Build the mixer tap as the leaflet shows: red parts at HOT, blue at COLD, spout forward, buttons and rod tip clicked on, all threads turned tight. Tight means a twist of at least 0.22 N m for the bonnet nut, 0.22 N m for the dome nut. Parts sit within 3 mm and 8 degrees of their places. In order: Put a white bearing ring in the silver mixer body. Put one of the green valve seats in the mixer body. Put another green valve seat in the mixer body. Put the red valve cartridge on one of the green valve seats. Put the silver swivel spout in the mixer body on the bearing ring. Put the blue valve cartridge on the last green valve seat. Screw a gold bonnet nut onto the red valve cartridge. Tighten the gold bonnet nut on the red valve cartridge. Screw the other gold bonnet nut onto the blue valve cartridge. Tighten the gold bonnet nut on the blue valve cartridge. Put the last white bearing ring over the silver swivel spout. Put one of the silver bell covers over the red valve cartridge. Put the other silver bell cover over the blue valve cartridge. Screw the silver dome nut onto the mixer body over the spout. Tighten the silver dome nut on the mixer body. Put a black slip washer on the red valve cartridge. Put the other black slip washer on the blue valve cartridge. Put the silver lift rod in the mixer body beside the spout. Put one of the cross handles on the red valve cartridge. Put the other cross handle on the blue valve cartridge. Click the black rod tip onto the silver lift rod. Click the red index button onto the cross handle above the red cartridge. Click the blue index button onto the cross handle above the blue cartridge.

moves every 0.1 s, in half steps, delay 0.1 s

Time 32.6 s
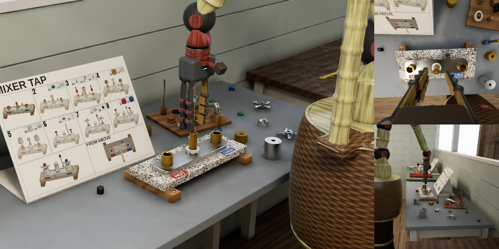C522 R509651639500600500567500575047e569498624

R532452578
R540482603
R542492611
R545498611
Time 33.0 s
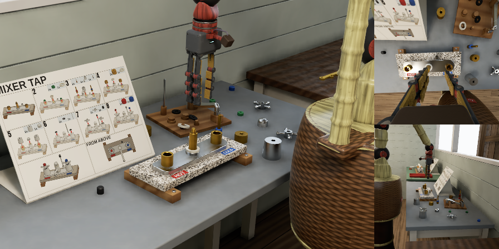C522 R513639652500600500567500575047e579492628

R546498610
R546498610
R548498612
R546498613
